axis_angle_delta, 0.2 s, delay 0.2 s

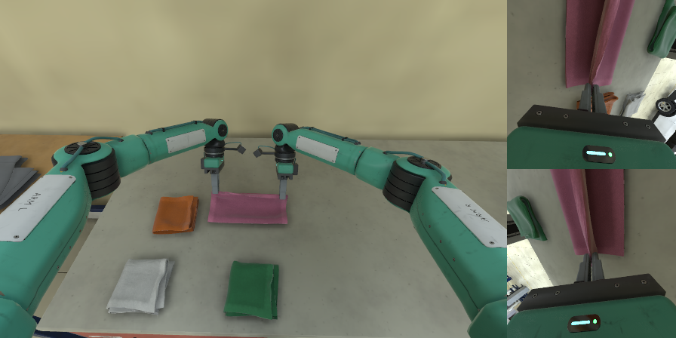R 613 -100 859, -52 2 -86, 86 -4 -52, 4. L 636 132 862, -52 1 -85, -85 4 52, 4. Base. Head 0 46. Camera 138 0 1482, 69 0 -72, 0 -100 0

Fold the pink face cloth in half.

right position: 1.6 0.0 -2.2; rotation: -0.06 1.00 -0.01 4.9; gripper: 0.2
left position: 1.9 0.0 -2.4; rotation: 0.05 0.99 -0.11 4.9; gripper: 0.3
base: 0.0 0.0 0.0
